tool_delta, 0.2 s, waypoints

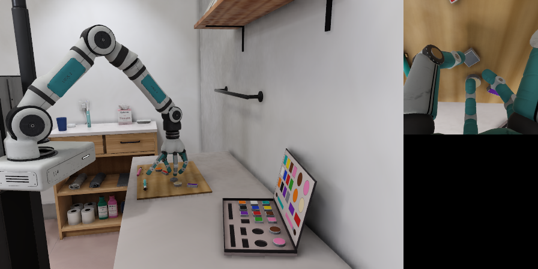R -131 418 1250, 0 100 0, 78 0 -63, 37, tips 0 -27 146, 113 -37 129, 16 21 147, -16 22 147, -113 -37 129. Base. Camera 474, 0 20 98, 100 2 0

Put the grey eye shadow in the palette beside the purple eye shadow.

R501500526500500500498t500501501i501499500m499498500r502498500l500500500 B500500500
